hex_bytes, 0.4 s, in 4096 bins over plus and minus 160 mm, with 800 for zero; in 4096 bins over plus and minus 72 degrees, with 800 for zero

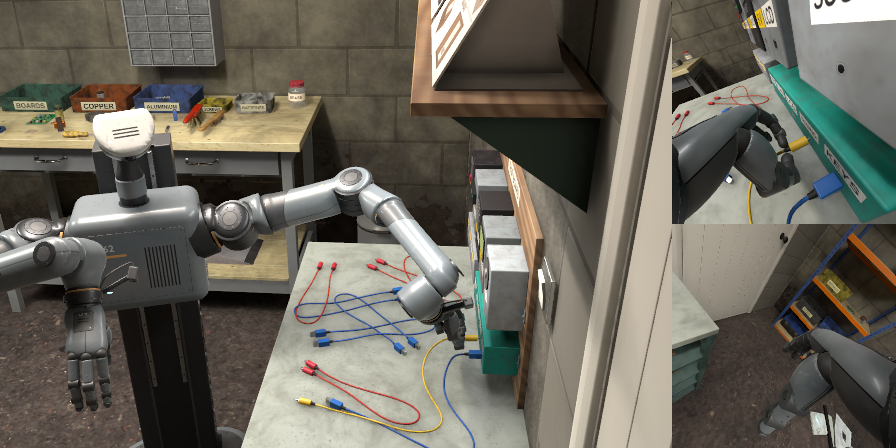R -440 800 1000, 0 100 0, 19 0 -98, 96, tips 17 -13 122, 29 106 123, 6 107 125, -18 107 121. L 246 929 1266, 37 93 -5, -16 1 -99, 5, tips 24 -30 106, 25 -58 109, 6 -44 64, -13 -42 57. Base. Camera 1002, -1 45 89, 100 3 0

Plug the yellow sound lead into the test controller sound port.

8008008008008008000008008008008008008008008008008008008007EA7F27FB80C7FF7DFF487B57F68188037D080180080286A7FE80B84D7FE8007FF
